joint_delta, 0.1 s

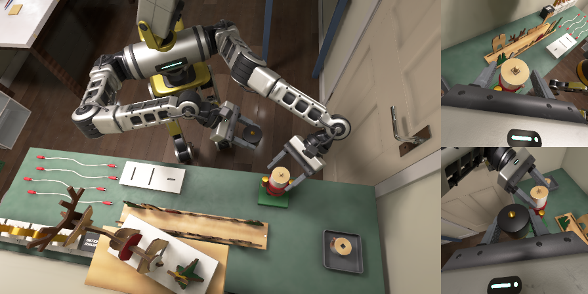R joints 109 9 -89 88 83 -43 32, 490 177 293, 43 71 -55, 85 -52 0, 56. L joints 114 -4 127 53 99 100 69, 610 222 228, 23 -77 -60, -96 -28 0, 72. Torso joints 326. Base. Camera 791 57 941, -42 3 -91, 28 96 -10

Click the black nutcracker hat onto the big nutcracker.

R500500500500500500500486 L505508496498496509500500 B500500500
